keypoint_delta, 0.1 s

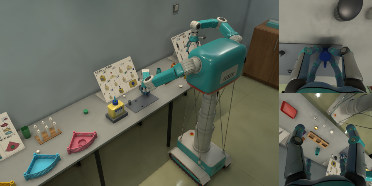R 451 1014 2010, -1 100 -1, -80 -1 -60, 126, tips 0 -73 123, 72 0 123, 0 72 123, -72 0 123. L 17 1366 1838, -1 100 0, 2 0 100, 26, tips 0 18 122, 19 0 122, 0 -21 122, -20 0 123. Base. Camera 1396, -2 60 80, 100 3 0

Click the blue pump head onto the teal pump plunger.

R500500500t500500500m500500500r500500500 L500500500500500486501500515t500481489i472500482m500530481r529500481
